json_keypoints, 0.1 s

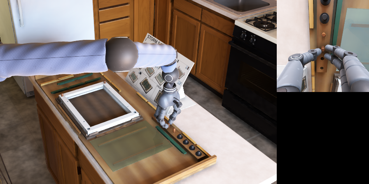R 874 -426 53, 0 0 -100, -100 6 0, 10, tips 0 -17 176, 15 17 178, -15 16 178. Base. Camera -60 -1521 1150, 48 69 -54, 82 -57 1
{"arm": {"points": [873.7, -426.2, 173.0, 889.1, -427.1, 53.0, 858.9, -425.4, 53.0], "thumb": [0.0, -16.5, 176.4], "index": [15.2, 16.5, 177.8], "middle": [-15.2, 15.8, 178.0]}, "base": [0.0, 0.0, 0.000]}

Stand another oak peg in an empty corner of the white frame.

{"arm": {"points": [873.5, -426.1, 173.1, 885.0, -426.7, 53.1, 862.6, -425.4, 53.0], "thumb": [0.0, -13.3, 176.4], "index": [15.2, 12.5, 177.8], "middle": [-15.2, 10.9, 178.0]}}
